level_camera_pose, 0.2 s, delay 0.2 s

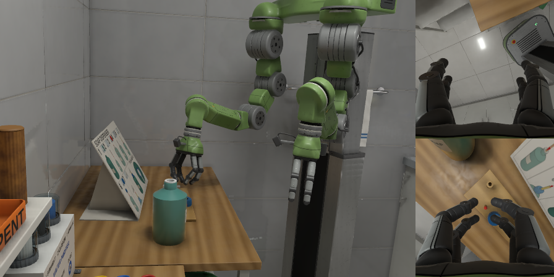R -61 402 1262, -12 97 -21, -85 1 53, 22, tips 19 -19 147, 18 19 146, -18 19 147, -18 -19 146. L 261 322 967, -7 100 -4, 26 6 97, 126, tips 18 74 147, 18 -74 147, -18 -74 147, -18 74 147. Base. Camera 1308, 1 20 98, 100 -5 0
R485601565488597479415501553022t500500500i500500500m500500500r500500500 L565581492493600496526506597126t500500500i500500500m500500500r500500500 B500500500

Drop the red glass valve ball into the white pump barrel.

R485609566488597479415500553023
